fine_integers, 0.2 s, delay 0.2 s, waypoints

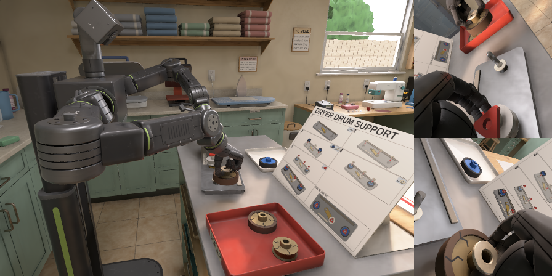R 442 -295 106, 0 1 -100, 91 42 1, 10, tips 15 24 90, 15 55 91, 5 38 52, -8 34 48, -18 34 43. L 439 -15 112, 0 0 -100, -31 95 0, 29, tips 13 -18 105, 20 -60 105, 5 -60 106, -9 -35 47, -18 -35 43. Base. Camera 257 -914 434, 19 93 -31, 98 -20 -1
44199,-29505,10576,-16912,-26450,-177,1028,1452,2357,9014,1459,5471,9102,540,3820,5222,-808,3404,4826,-1812,3371,4349,43869,-1454,11198,5001,-31004,-27,2916,1262,-1786,10466,2021,-5954,10542,485,-5970,10563,-877,-3529,4736,-1826,-3507,4284,0,0,0

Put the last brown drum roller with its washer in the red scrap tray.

44057,-42090,7360,-21520,-22921,-38,0,1478,2943,8782,1530,4908,8853,539,3822,5212,-856,3541,4687,-1785,3373,4339,43894,-1357,11179,5224,-30987,8,1531,1345,-2727,10282,1908,-5422,10446,468,-5575,10467,-895,-3545,4728,-1765,-3418,4353,17,10,0
